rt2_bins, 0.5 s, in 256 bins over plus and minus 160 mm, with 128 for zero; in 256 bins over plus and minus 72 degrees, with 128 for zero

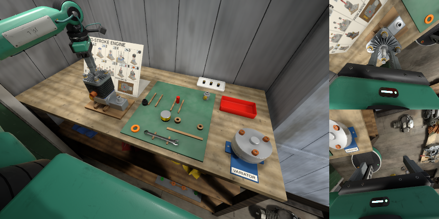R 397 -422 254, 0 0 -100, 0 -100 0, 110. L 525 544 239, 1 -1 -100, -80 -60 0, 33. Base. Head 22 46. Camera 128 30 548, 64 26 -73, 37 -93 0

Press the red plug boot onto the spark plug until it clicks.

0 128 128 128 128 128 128 0 149 76 168 128 128 128 179 128 128 128 128 128
